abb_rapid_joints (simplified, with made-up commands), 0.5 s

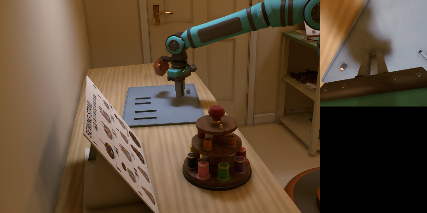R joints 55 13 96 0 71 12, 468 -589 47, 0 1 -100, 93 38 0, 16. Camera 1229 633 601, -44 -81 -39, -87 50 -6
MoveAbsJ [55.4,13.2,95.6,0.2,71.2,12.3], v10, fine, tool0;
g_MoveTo 15.6;

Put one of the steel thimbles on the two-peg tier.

MoveAbsJ [47.6,6.8,96.8,0.2,76.4,25.4], v300, fine, tool0;
g_MoveTo 10.7;
